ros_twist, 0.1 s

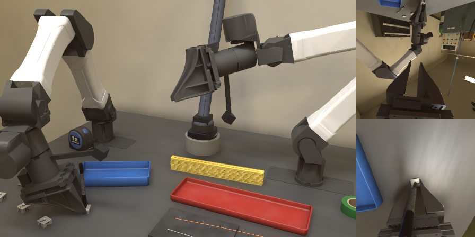R 393 -116 14, -12 27 -96, 91 42 0, 19. L 213 17 218, 70 -69 -19, 72 66 21, 21. Camera 911 331 456, -85 -38 -35, -41 91 0

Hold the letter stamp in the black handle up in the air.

right_twist: {linear: {x: -0.015, y: -0.004, z: 0.036}, angular: {x: -0.02, y: 0.08, z: 0.00}}
right_gripper: {position: 0.009}
left_twist: {linear: {x: 0.006, y: -0.026, z: -0.004}, angular: {x: 0.02, y: -0.05, z: -0.04}}
left_gripper: {position: 0.021}
